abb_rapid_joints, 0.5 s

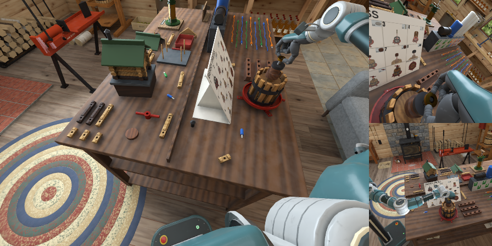R joints 102 75 -102 59 102 -55 -15, 575 -593 249, 0 1 -100, 100 -7 0, 13, tips 17 27 107, 17 65 107, 6 45 64, -10 42 57, -22 41 52. Torso joints 719. Base. Camera 122 -28 630, 55 -17 -82, -29 -96 0
MoveAbsJ [102.5,75.0,-102.3,59.3,101.9,-55.3,-15.0], vmax, fine, tool0;
g_MoveTo 13.4;
Set_thumb [17.0,26.6,106.7];
Set_index [17.5,65.4,107.2];
Set_middle [6.1,44.6,64.4];
Set_ring [-10.4,42.4,57.3];
Set_little [-21.6,41.2,52.2];
Set_torso [719.1];
Set_base [0.0,0.0,0.0];

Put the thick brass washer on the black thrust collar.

MoveAbsJ [99.6,75.1,-102.1,58.9,104.0,-53.1,-16.1], vmax, fine, tool0;
g_MoveTo 0.0;
Set_thumb [16.4,28.6,105.3];
Set_index [18.4,60.5,105.0];
Set_middle [6.1,44.6,64.3];
Set_ring [-10.2,41.8,57.4];
Set_little [-21.0,40.4,52.7];
Set_base [0.1,0.1,0.0];
